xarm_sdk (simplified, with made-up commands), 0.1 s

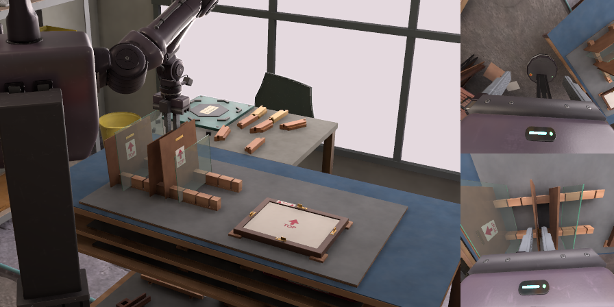R 452 -404 187, 0 0 -100, -71 -71 0, 18. L 429 118 443, 0 0 -100, 0 -100 0, 110. Base. Camera -1498 -44 1005, 88 -25 -41, -27 -96 0
right.set_servo_cartesian([452.0, -404.4, 187.2, 179.9, 0.2, -44.9])
right.set_gripper_position(136)
left.set_servo_cartesian([428.8, 118.1, 442.6, -179.9, 0.2, 0.0])
left.set_gripper_position(850)
base.move(0.0, 0.0, 0.0)

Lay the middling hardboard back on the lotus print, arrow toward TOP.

right.set_servo_cartesian([452.3, -404.3, 185.1, 180.0, 0.1, -44.8])
left.set_servo_cartesian([428.1, 118.4, 442.9, -180.0, 0.1, 0.0])
